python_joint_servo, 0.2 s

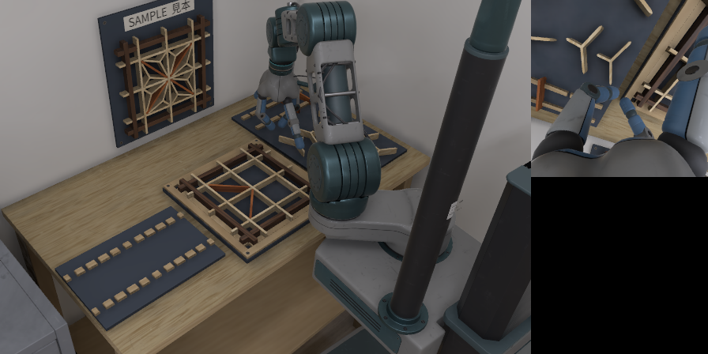R joints -50 73 32 92 0 55 -101, 564 -39 881, 1 0 -100, 21 98 0, 9, tips 0 -14 158, 129 0 133, 0 14 158, -121 0 140. Torso joints 559. Base. Camera -408 785 1759, 59 -49 -64, -60 -80 5
arm.servo_j([-0.878, 1.278, 0.566, 1.600, -0.003, 0.962, -1.759])
arm.gripper.move(0.009)
arm.move_thumb(0.000, -0.014, 0.158)
arm.move_index(0.129, 0.000, 0.133)
arm.move_middle(0.000, 0.014, 0.158)
arm.move_ring(-0.121, 0.000, 0.140)
torso.move(0.559)
base.move(0.000, 0.000, 0.000)

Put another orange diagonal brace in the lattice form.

arm.servo_j([-0.734, 1.178, 0.655, 1.451, -0.016, 1.009, -1.887])
arm.move_thumb(0.000, -0.015, 0.158)
arm.move_index(0.128, 0.000, 0.133)
